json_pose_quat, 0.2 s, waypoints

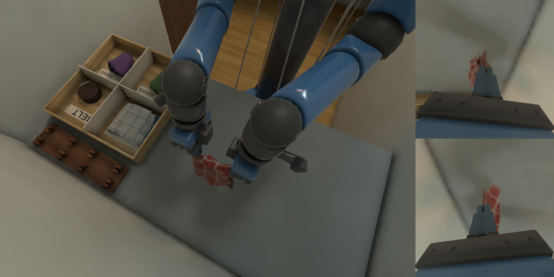R 544 -59 226, 18 10 -98, -98 -3 -19, 2. L 540 63 226, 19 -8 -98, 98 2 18, 2. Base. Camera 664 74 731, -30 -22 -93, -50 86 -4
{"right": {"position": [0.544, -0.059, 0.226], "rotation": [0.098, -0.717, 0.689, -0.032], "gripper": 0.002}, "left": {"position": [0.540, 0.063, 0.226], "rotation": [0.096, 0.698, 0.709, 0.036], "gripper": 0.002}, "base": [0.000, 0.000, 0.000]}

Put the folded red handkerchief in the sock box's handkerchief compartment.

{"right": {"position": [0.564, -0.060, 0.226], "rotation": [0.104, -0.717, 0.689, -0.038], "gripper": 0.000}, "left": {"position": [0.560, 0.062, 0.226], "rotation": [0.102, 0.697, 0.708, 0.041], "gripper": 0.005}}
